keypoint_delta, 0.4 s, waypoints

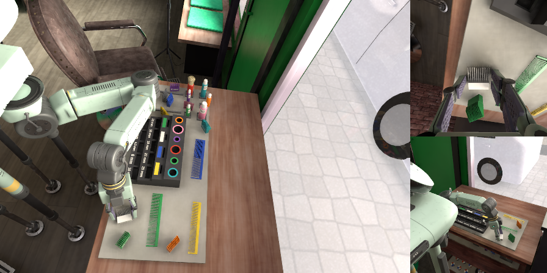R -143 763 213, 9 96 -28, 95 0 30, 51. Base. Camera 798, 13 81 57, 99 -16 0

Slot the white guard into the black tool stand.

R500500501514500503486500494 B500500500
